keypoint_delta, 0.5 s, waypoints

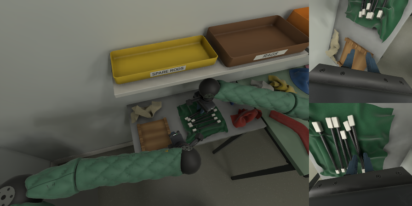R 239 718 394, 7 100 4, -49 0 87, 18. L 79 674 220, -8 79 61, 37 59 -71, 34. Base. Camera 748, -2 85 52, 100 3 0

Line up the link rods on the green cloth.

R501505501495500505503501491 L500500500 B500500500
